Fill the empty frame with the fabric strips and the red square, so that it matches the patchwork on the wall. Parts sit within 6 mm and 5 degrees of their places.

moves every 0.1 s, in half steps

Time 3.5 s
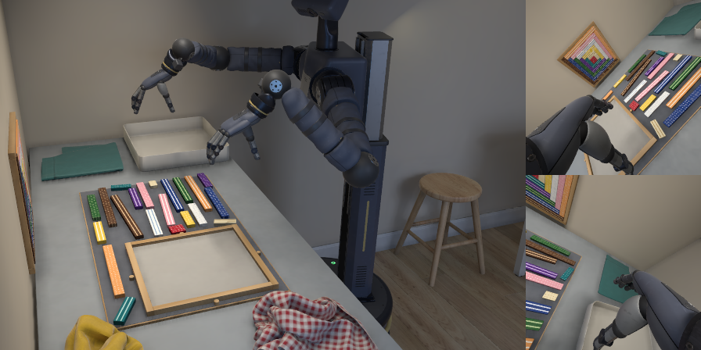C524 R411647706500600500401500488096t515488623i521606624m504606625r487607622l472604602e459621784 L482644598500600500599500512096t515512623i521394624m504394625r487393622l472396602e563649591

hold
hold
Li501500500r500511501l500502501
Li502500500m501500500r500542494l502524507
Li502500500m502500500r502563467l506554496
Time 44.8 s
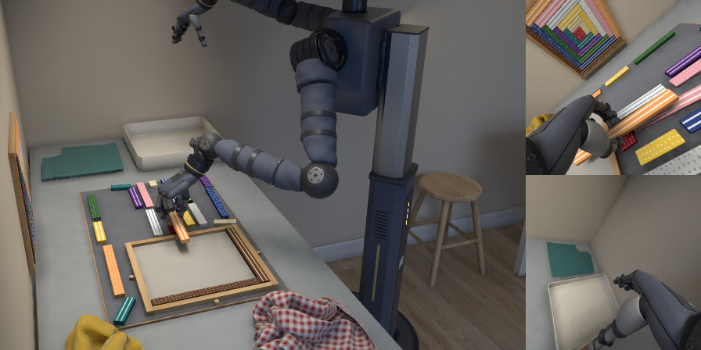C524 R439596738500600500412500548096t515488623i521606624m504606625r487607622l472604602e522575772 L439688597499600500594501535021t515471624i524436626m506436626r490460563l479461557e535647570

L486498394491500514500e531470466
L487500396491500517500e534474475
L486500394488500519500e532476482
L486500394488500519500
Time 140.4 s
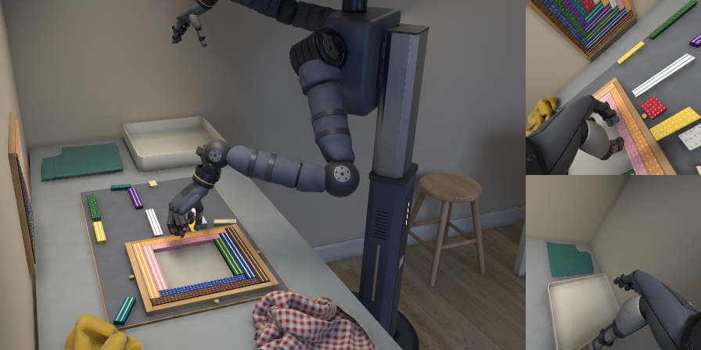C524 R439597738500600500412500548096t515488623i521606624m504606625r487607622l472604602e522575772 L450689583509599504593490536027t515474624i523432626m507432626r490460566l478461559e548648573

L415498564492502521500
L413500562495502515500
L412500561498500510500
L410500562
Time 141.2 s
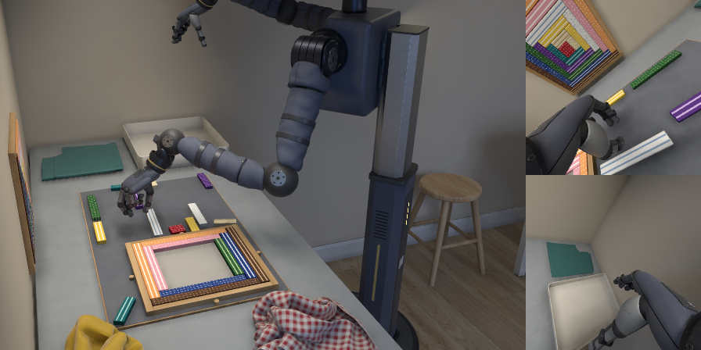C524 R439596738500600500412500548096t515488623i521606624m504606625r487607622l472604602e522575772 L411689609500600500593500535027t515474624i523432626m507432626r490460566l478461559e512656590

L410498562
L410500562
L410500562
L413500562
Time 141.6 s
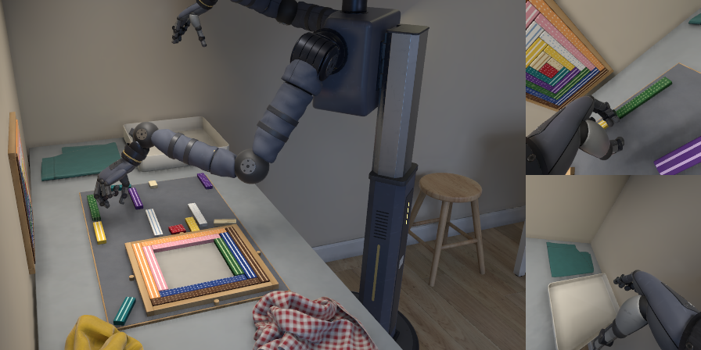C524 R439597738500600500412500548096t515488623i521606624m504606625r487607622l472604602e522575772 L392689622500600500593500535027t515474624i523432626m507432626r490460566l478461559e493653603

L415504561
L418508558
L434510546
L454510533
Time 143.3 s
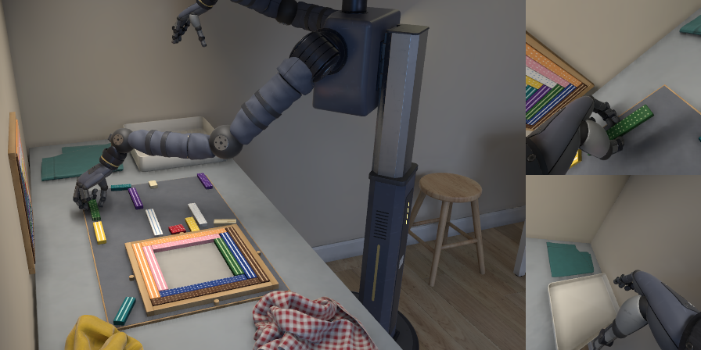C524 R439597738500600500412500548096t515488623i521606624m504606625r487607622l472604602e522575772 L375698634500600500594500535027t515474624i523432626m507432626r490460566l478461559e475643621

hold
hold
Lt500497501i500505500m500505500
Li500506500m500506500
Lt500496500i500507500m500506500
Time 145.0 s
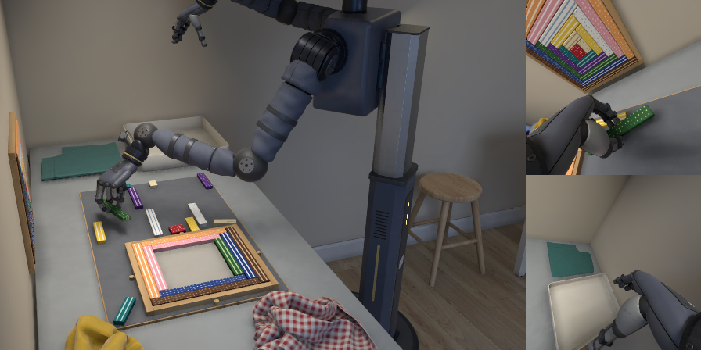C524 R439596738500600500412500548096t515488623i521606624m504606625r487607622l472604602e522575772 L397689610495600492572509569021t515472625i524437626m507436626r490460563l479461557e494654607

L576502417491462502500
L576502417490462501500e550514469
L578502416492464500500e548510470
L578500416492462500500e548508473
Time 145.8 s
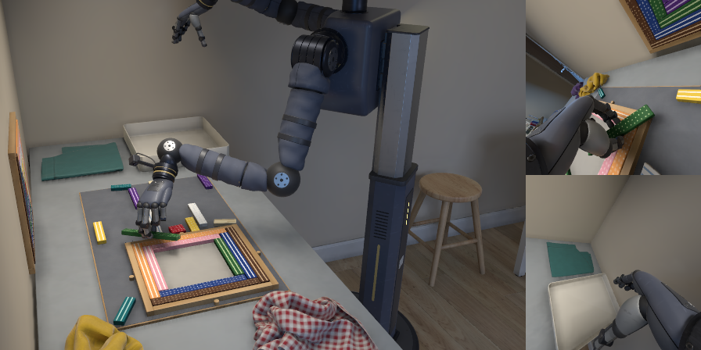C524 R439597738500600500412500548096t515488623i521606624m504606625r487607622l472604602e522575772 L430689574502598478526520594021t515472625i524437626m507436626r490460563l479461557e515659596

L576502417490462498500e534500478
L576502417492464497500e532498476
L575500416492464497500e528496480
L575500419490462495500e525496483
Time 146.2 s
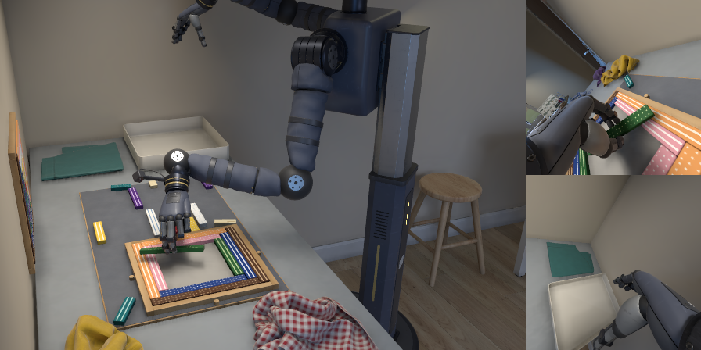C524 R439596738500600500412500548096t515488623i521606624m504606625r487607622l472604602e522575772 L446689556510596474500526597021t515472625i524437626m507436626r490460563l479461557e522659591

L573502420492462494500e519494483
L568502423492464494500e512500495
L554502438493468495500e501506513
L540504458496474496500e490508522
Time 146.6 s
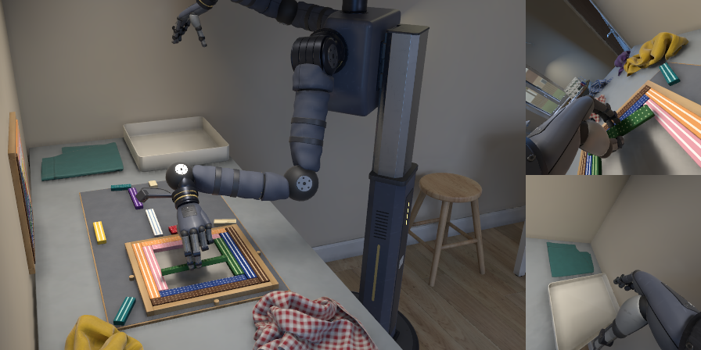C524 R439597738500600500412500548096t515488623i521606624m504606625r487607622l472604602e522576772 L461689540520594473476532592021t515472625i524437626m507436626r490460563l479461557e525659590

L519502480497486497500e491504517
L506500495
hold
hold
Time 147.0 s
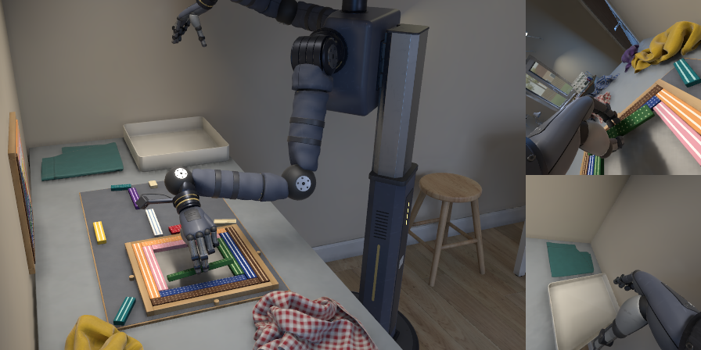C524 R439597738500600500412500548096t515488623i521606624m504606625r487607622l472604602e522575772 L463689538523594473471533590021t515472625i524437626m507436626r490460563l479461557e524660593

L503508500499498499500
L503516500e496508517
L501520501t501496499l500499499e495510524
L500518500e495508521
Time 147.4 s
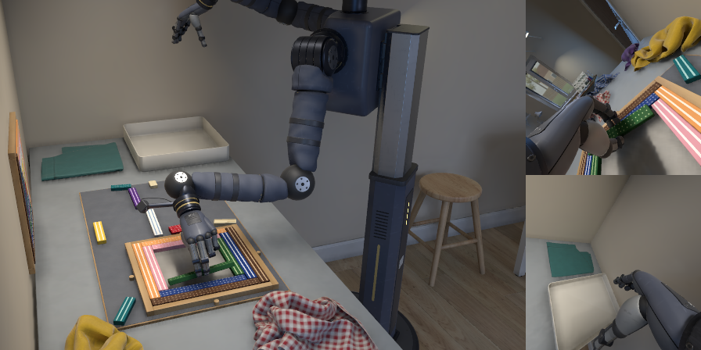C524 R439597738500600500412500548096t515488623i521606624m504606625r487607622l472604602e522576772 L464692538524593473470533589021t515472625i524437626m507436626r490460563l479461557e523661595

L499512499
L497506500499500501500
L500504500495500507500
L503506500494500514500
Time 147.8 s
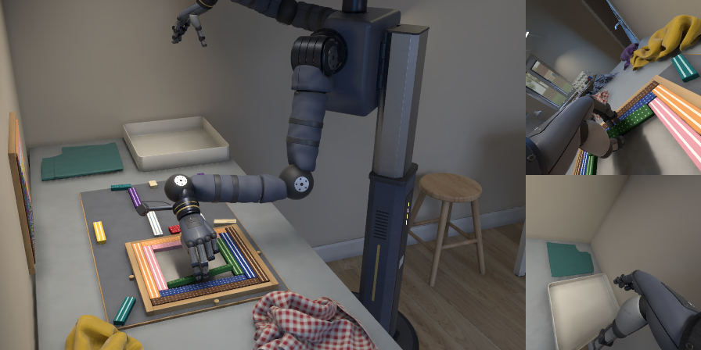C524 R439597738500600500412500548096t515488623i521606624m504606625r487607622l472604602e522575772 L463694538522593472470534589021t516472625i524437626m507437626r490460563l479460556e523661597

L504506502493500517500
L504506502496500514500t500497499
L503502500497500508500t500499500i500501500m500501500
L500498500t500501500i500499500m500499500
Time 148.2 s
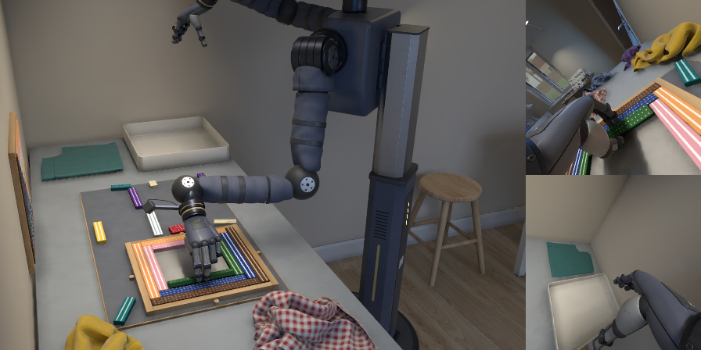C524 R439596738500600500412500548096t515488623i521606624m504606625r487607622l472604602e522575772 L464695538513594469466534588021t516473625i524437626m507437626r490460563l479460556e527662599

Lt500502500i500498500m500497500
Lt500503500i500496500m500496500
Lt500504500i500494500m500495500
Lt500502500m500496500r500500502l500500501
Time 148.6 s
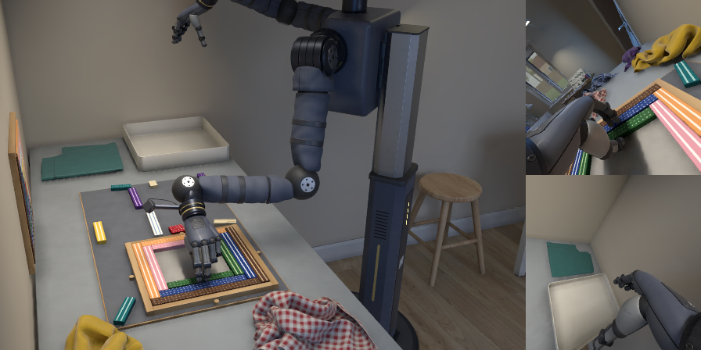C524 R439597738500600500412500548096t515488623i521606624m504606625r487607622l472604602e522575772 L464695538513594468466534588029t515476625i524432626m507432626r490460563l479460556e527662599

Ll500500502
L501500499r500500502l500501503
L503500492l500500501
L506500486t499500500r500500501l501500501
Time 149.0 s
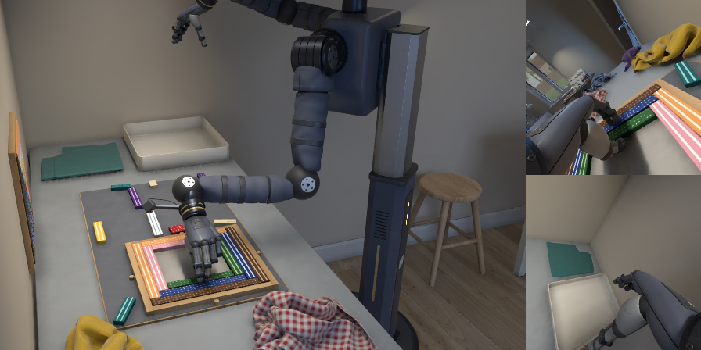C524 R439597738500600500412500548096t515488623i521606624m504606625r487607622l472604602e522575772 L464695537513594468466534588032t515477625i524430626m507430626r490460565l478461559e527662599

L506500486i500501500l501500501
Lt499499500
L500498500
L498496504
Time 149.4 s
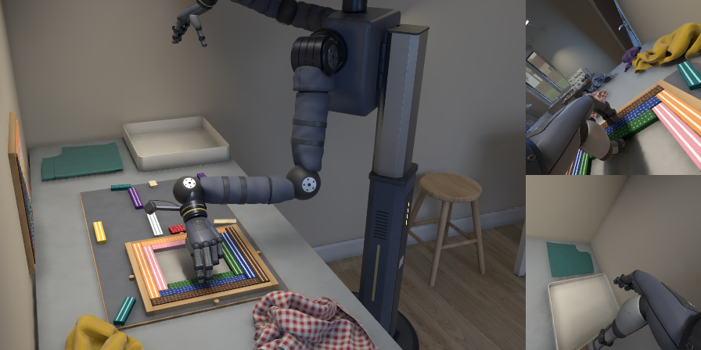C524 R439597738500600500412500548096t515488623i521606624m504606625r487607622l472604602e522575772 L465695536513594468466534588032t515478625i524431626m507430626r490460566l479461560e527662598

L498480504t500498499
L497466506500502500500t500497499i500502499m499502499
L494472514503510500500t500498500i500502500
L489486526504520502500i500501500m500502500
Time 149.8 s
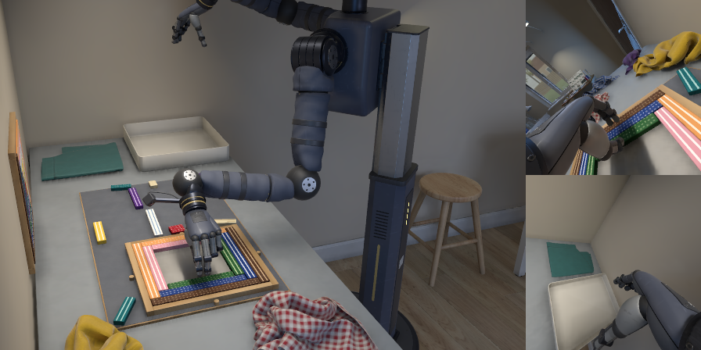C524 R439597738500600500412500548096t515488623i521606624m504606625r487607622l472604602e522575772 L464690537512594469469534589028t515475624i524432625m506431625r490460566l479461560e528662598

L479492543507530502500
L473492554507536502500
L469494561507538502500e527500503
L467498562508538500500e524498500
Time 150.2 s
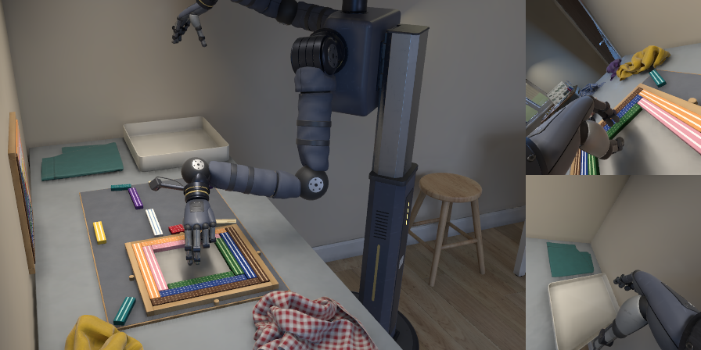C524 R439596738500600500412500548096t515488623i521606624m504606625r487607622l472604602e522575772 L458688548503596471491529595027t515474624i524432625m507432626r490460566l479461560e533663599

L467500562508538500500e520500501
L467500562508538500500e517500498
L467498562508538500500e515494484
L466498561510538499500e509492481
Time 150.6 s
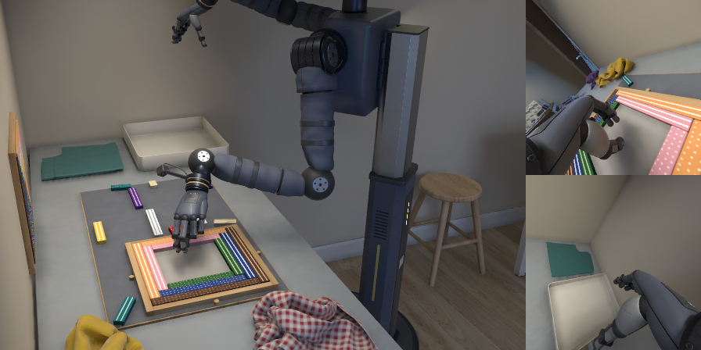C524 R439597738500600500412500548096t515488623i521606624m504606625r487607622l472604602e522575772 L451688562496597477518523596027t515474624i524432625m507432626r490460566l479461560e537662598

L466500561509538498500e504496486
L466500563509538498500e500498492
L466498563509538498500
L466498561507538496500
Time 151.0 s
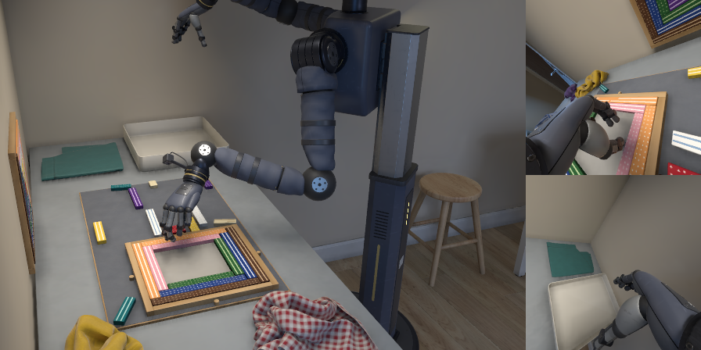C524 R439597738500600500412500548096t515488623i521606624m504606625r487607622l472604602e522575772 L443688575493599485545517588027t515474624i524432625m507432626r490460566l479461560e537661596

L464500562507538496500
L464500562507538496500
L466500561507538496500
L466500563507538496500e477494483
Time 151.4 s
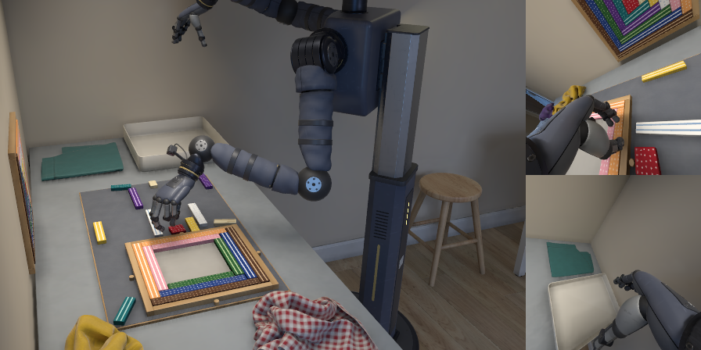C524 R439597738500600500412500548096t515488623i521606624m504606625r487607622l472604602e522575772 L435688589493599491568511572027t515474624i524432625m507432626r490460566l479461560e533661594

L466500563506538495500
L464500562506538495500
L466506561505538493500
L467510556505538493500
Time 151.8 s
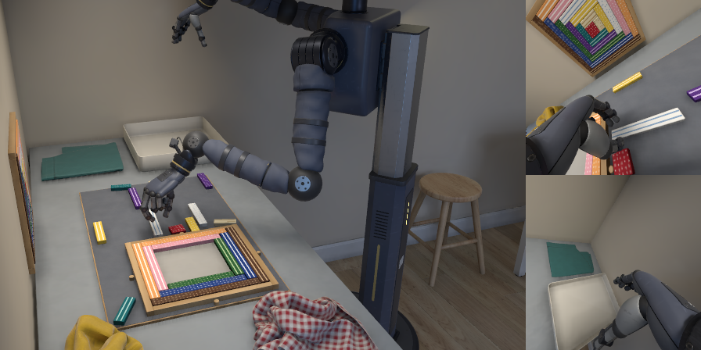C524 R439597738500600500412500548096t515488623i521606624m504606625r487607622l472604602e522575772 L428689603496600497586505551027t515474624i524432625m507432626r490460566l479461560e527660591

L474508545505532493500
L481508533504526496500
L491504517
hold
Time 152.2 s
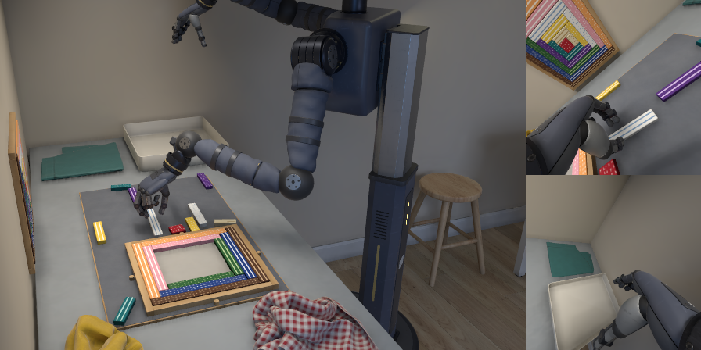C524 R439597738500600500412500548096t515488623i521606624m504606625r487607622l472604602e522575772 L424691610499600499594501534027t515474624i524432625m507432626r490460566l479461560e522658590

L501498501500500500500
hold
L500502500
L499516499501502499500
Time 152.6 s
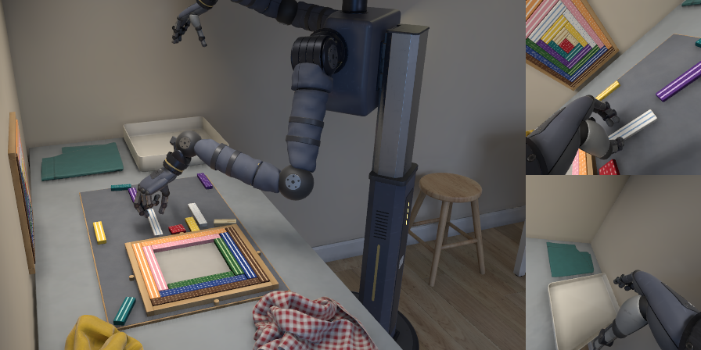C524 R439597738500600500412500548096t515488623i521606624m504606625r487607622l472604602e522575772 L424691610499600499594501534027t515474624i524432625m507432626r490460566l479461560e522659590

L499528499
L500532500501502499500
L501528501
L501520499
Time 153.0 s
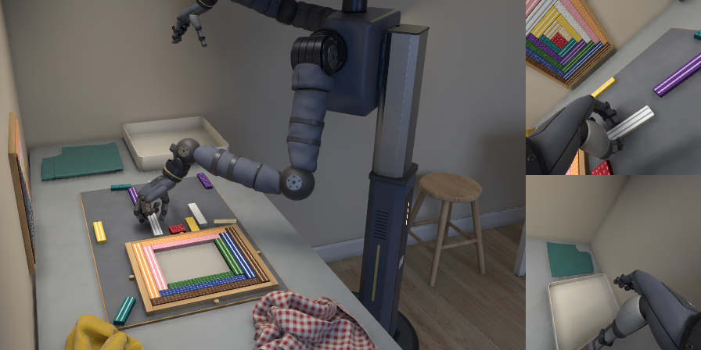C524 R439597738500600500412500548096t515488623i521606624m504606625r487607622l472604602e522575772 L424697610500600500595500532027t515474624i524432625m507432626r490460566l479461560e523659591

L501510499
L500504500
hold
hold
Lt500496500i500505500m500505500
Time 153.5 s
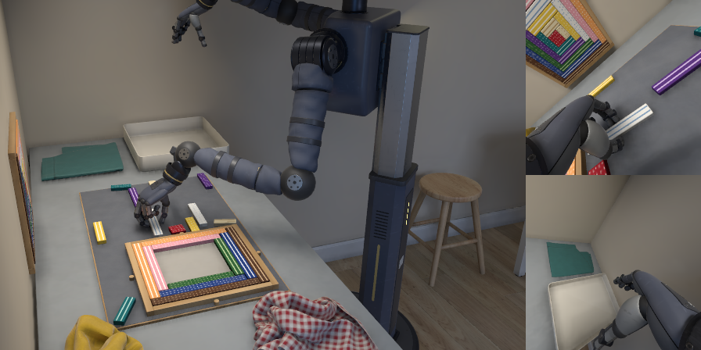C524 R439597738500600500412500548096t515488623i521606624m504606625r487607622l472604602e522575772 L424698610500600500595500532027t515474624i524432625m507432626r490460566l479461560e523659591

Lt500495500
Lt500495500i500506500m500506500
Lt500498499i500501499m500501499
L500496500t500497499i499501499m500501499r500500499l500500499
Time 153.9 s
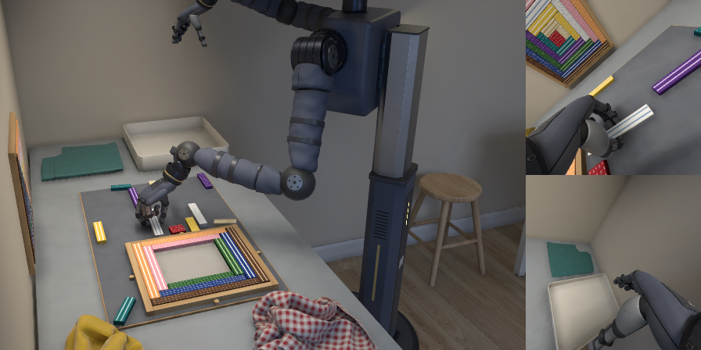C524 R439597738500600500412500548096t515488623i521606624m504606625r487607622l472604602e522575772 L424698610500600500595500532021t515472625i524436626m507436626r490460566l479461560e523659591

L500486500r500500498l500500498
L502472496r500500497l500500498
L507466483497500503500l500500498
L513468464495500507500e519488470
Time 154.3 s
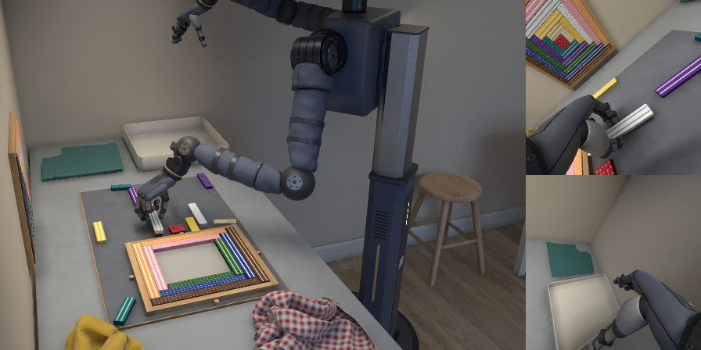C524 R439597738500600500412500548096t515488623i521606624m504606625r487607622l472604602e522575772 L424694609500600499595501532021t515472624i523436625m507436625r490460563l479460557e523658589

L521470440492500510500e536482457
L527474422491500511500e549478453
L531484412489500512500e559476455
L531494410489500512500
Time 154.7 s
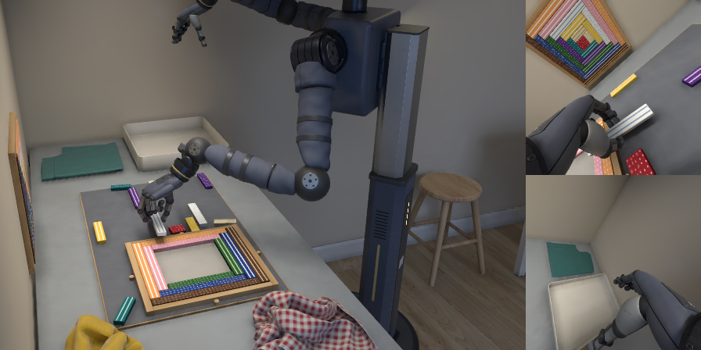C524 R439597738500600500412500548096t515488623i521606624m504606625r487607622l472604602e522575772 L429688593492599493594510532021t515472624i523436625m507436625r490460563l478460557e533654580

L530500408489500512500
L530502408491498511500
L531502410491498511500
L531500410489500512500
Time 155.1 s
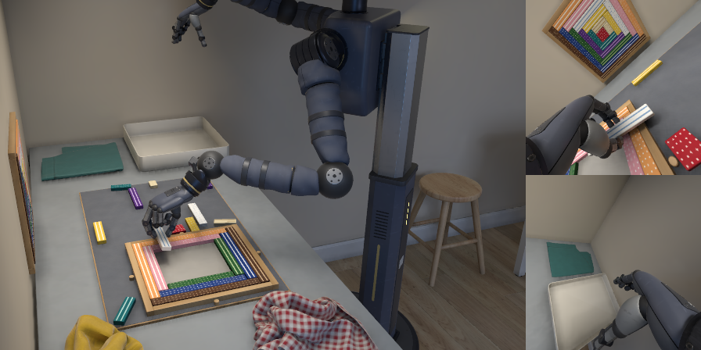C524 R439597738500600500412500548096t515488623i521606624m504606625r487607622l472604602e522575772 L435688573483598486593520532021t515472624i523436625m507436625r490460563l478460557e546648573

L531502410489500512500
L530504414489500512500
L525504432491498511500
L518502454491498508500
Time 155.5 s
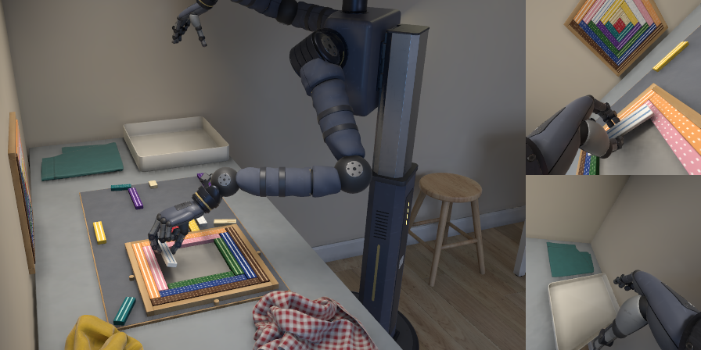C524 R439596738500600500412500548096t515488623i521606624m504606625r487607622l472604602e522575772 L441689555475595479591530530021t515472624i523436625m507436625r490460563l478460557e555644571

L508500476496500504500
hold
L500500500
hold
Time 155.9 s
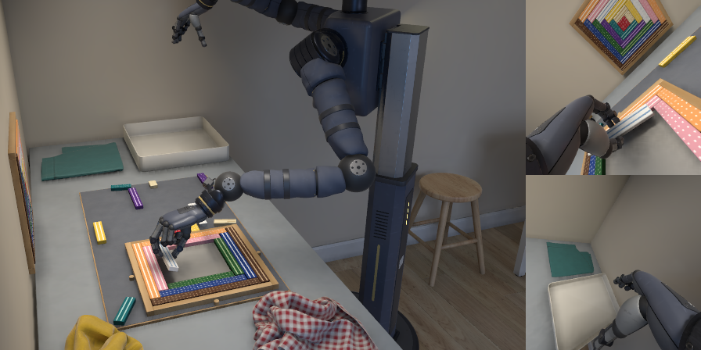C524 R439597738500600500412500548096t515488623i521606624m504606625r487607622l472604602e522575772 L442689552473594478590532529021t515472624i523436625m507436625r490460563l478460557e557643571

L501502501
L500510503497500500500
L498520504496498501500
L498522504
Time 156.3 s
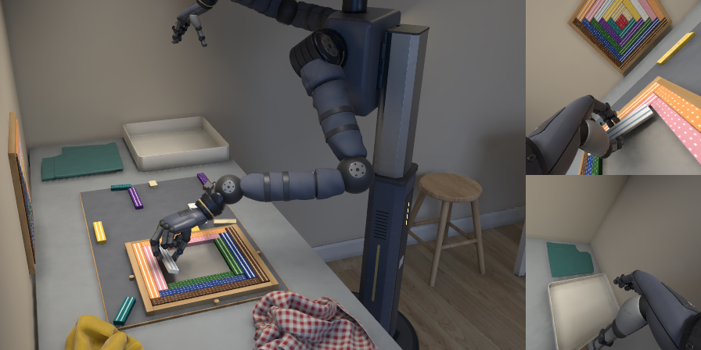C524 R439596738500600500412500548096t515488623i521606624m504606625r487607622l472604602e522575772 L442692553473593476590533529021t515472624i523436625m507436625r490460563l478460557e557645573

L500520503
L500512503
L500506503
L500504500507500502500
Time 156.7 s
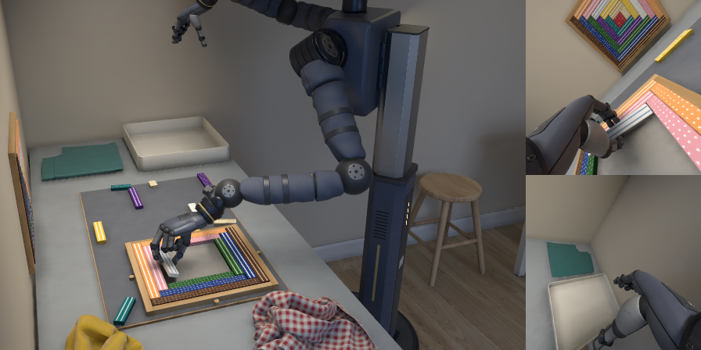C524 R439596738500600500412500548096t515488623i521606624m504606625r487607622l472604602e522575772 L442694553473593476589533530021t515472624i523436625m507436625r490460563l478460557e556647575

L501506499514500506500e504484483
L502506496517500507500
L502506496512500505500i500501500
L500502497508500503500t500499500m500501500
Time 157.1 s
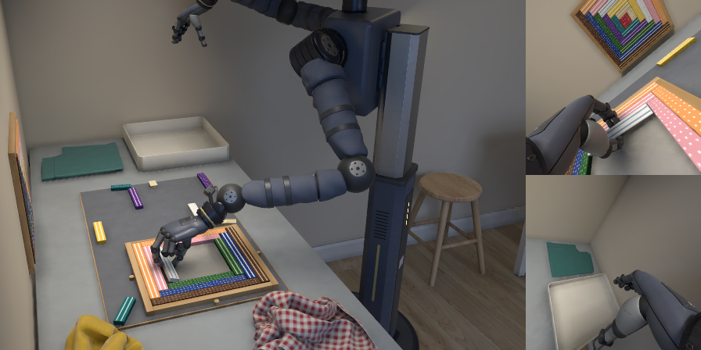C524 R439596738500600500412500548096t515488623i521606624m504606625r487607622l472604602e522575772 L442696553469594486588534533021t515472624i523435625m507436625r490460563l478460557e557644572

L501498501t500501500i500499500m500499500
Lt500503500i500498500m500498500
Lt500504500i500496500m500496500
Li500496500m500495500r500500501
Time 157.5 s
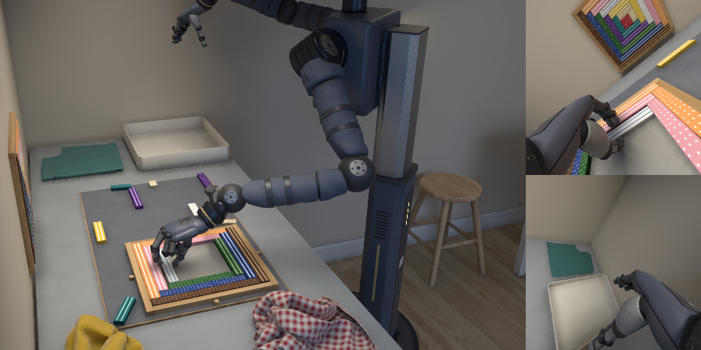C524 R439597738500600500412500548096t515488623i521606624m504606625r487607622l472604602e522575772 L442695553469594487588534533028t514475625i524433625m507433626r490460563l478460557e557643571

Lr500500502l500500502
hold
L499500499
L492500497
L485500495
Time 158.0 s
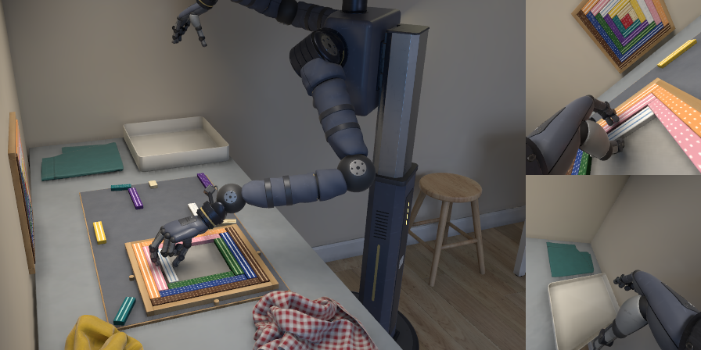C524 R439596738500600500412500548096t515488623i521606624m504606625r487607622l472604602e522575772 L441695553469594487588534533031t515476625i524431625m507430626r490460565l478461559e557643571

L486500494
L492500497t501500500
L500500500
L506496503
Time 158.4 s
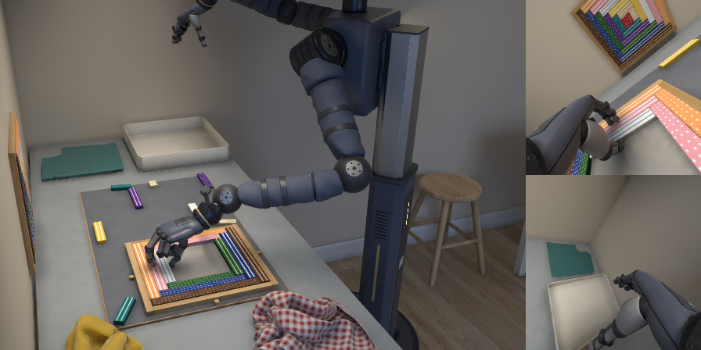C524 R439597738500600500412500548096t515488623i521606624m504606625r487607622l472604602e522575772 L439695552469594487588534533031t515477625i524431625m507430626r490460565l478461559e555643570

L507480502
L504466504t500498500m500501500r500500501l501500501
L505472520502500496500t500496499i500501500m500502499r500499500l501500500
L508484539503500489500t500499500i501500500m500501500r500500501l501500501
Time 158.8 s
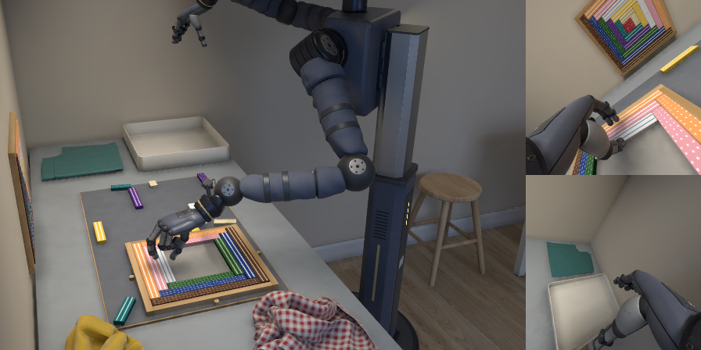C524 R439596738500600500412500548096t515488623i521606624m504606625r487607622l472604602e522575772 L441690554470595487588533533029t515475624i524431625m507431625r490460565l479461559e556642569

L509490564507500483500t500497500i500502500m500502500r500500499l500500499
L510492585508500482500t500498500i500501500
L511494595509500481500t500501500m500501500r500500501l500500501
L513496598509500481500t500502500
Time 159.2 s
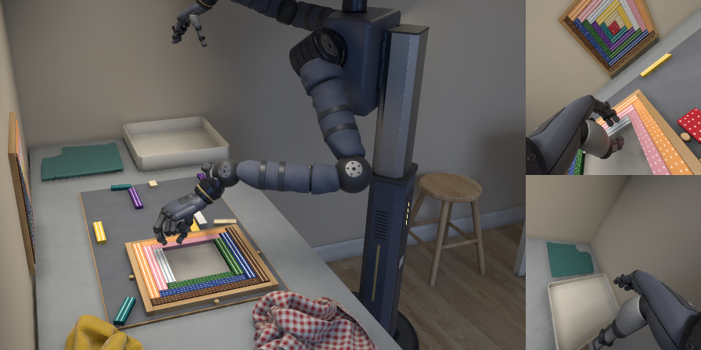C524 R439597738500600500412500548096t515488623i521606624m504606625r487607622l472604602e522575772 L443689570482598492592519535026t515473624i524432625m507433625r490460565l479461559e554644571

L515498597508500479500r500500501
L513500598508500479500
L513500598508502482500e466524520
L515500600506502486500e469524525
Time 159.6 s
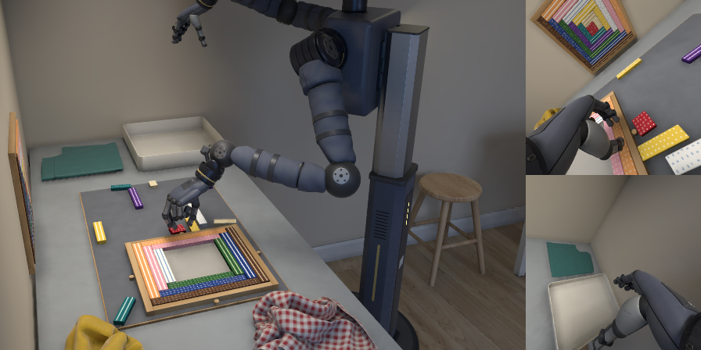C524 R439597738500600500412500548096t515488623i521606624m504606625r487607622l472604602e522575772 L447689592496600498593504536027t515475624i524432625m507433625r490460566l479461560e548650576

L515500600503500492500e477528537
L516500601e483532547
L516504599
L517508593
